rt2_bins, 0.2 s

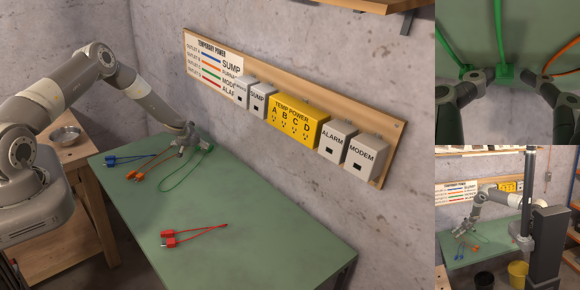R 741 380 24, 53 34 -78, -51 86 3, 34, tips 0 -29 175, 30 123 159, 0 28 178, -30 123 159. Camera 150 -733 887, 44 70 -57, 84 -54 -1

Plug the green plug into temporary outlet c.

0 128 126 127 128 128 128 212 128 132 128 128 128 128 128 125 128 128 128 128
